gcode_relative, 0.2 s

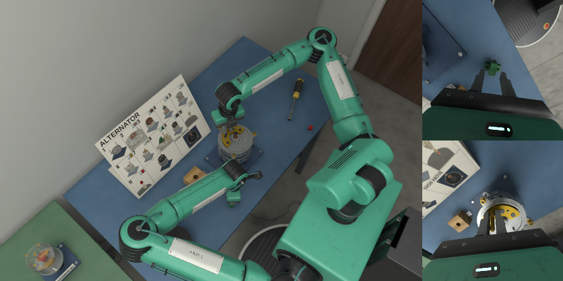R 519 -169 174, 0 0 -100, -54 -84 0, 13. L 378 9 59, 0 0 -100, -62 78 0, 36. Camera 146 429 1306, 30 -40 -87, -82 -58 -2

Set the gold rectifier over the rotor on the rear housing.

T1 G91 G1 X0.5 Y-0.3 Z-0.9 A0.0 B0.0 C0.0 S34.0
